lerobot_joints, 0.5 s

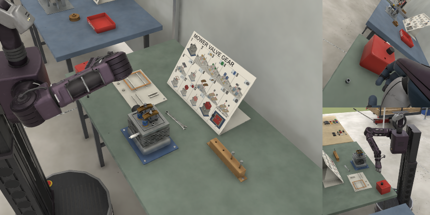R joints 103 -10 -119 110 58 -27 52, 285 218 96, 0 -1 -100, -1 100 -1, 11, tips 14 23 90, 15 56 92, 5 37 62, -8 34 56, -18 33 50. Torso joints 654. Base. Camera 269 -965 1080, 20 68 -70, 96 -27 1
{"j1.pos": 102.6, "j2.pos": -9.5, "j3.pos": -119.0, "j4.pos": 110.2, "j5.pos": 57.7, "j6.pos": -27.3, "j7.pos": 51.9, "grip.pos": 14, "thumb_x.pos": 14.4, "thumb_y.pos": 22.6, "thumb_z.pos": 90.4, "index_x.pos": 14.9, "index_y.pos": 56.3, "index_z.pos": 92.0, "middle_x.pos": 5.3, "middle_y.pos": 36.9, "middle_z.pos": 62.0, "ring_x.pos": -8.2, "ring_y.pos": 34.0, "ring_z.pos": 55.5, "little_x.pos": -17.9, "little_y.pos": 32.8, "little_z.pos": 50.0, "t1.pos": 654.4, "forward.pos": 0.0, "left.pos": 0.0, "turn_left.pos": 0.0}

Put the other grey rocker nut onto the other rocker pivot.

{"j1.pos": 92.9, "j2.pos": -17.3, "j3.pos": -120.8, "j4.pos": 96.3, "j5.pos": 75.0, "j6.pos": -22.4, "j7.pos": 20.0, "grip.pos": 14, "thumb_x.pos": 14.5, "thumb_y.pos": 23.2, "thumb_z.pos": 90.5, "index_x.pos": 14.9, "index_y.pos": 55.5, "index_z.pos": 92.0, "middle_x.pos": 5.4, "middle_y.pos": 36.9, "middle_z.pos": 62.1, "ring_x.pos": -8.3, "ring_y.pos": 34.0, "ring_z.pos": 55.6, "little_x.pos": -17.8, "little_y.pos": 32.8, "little_z.pos": 50.1, "t1.pos": 653.8, "forward.pos": 0.0, "left.pos": 0.1, "turn_left.pos": 0.0}
